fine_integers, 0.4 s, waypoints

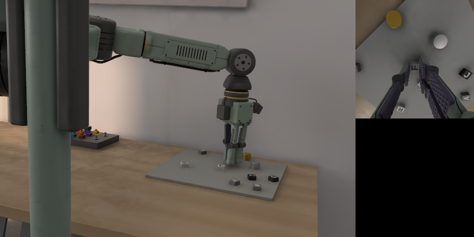R 763 -218 756, 0 0 -100, -66 -75 0, 17. Base. Camera -241 -390 1027, 94 30 -18, 32 -95 6
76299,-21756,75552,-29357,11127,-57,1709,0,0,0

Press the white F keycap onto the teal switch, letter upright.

76409,-17639,79215,-28973,12201,-8,28,5,2,0
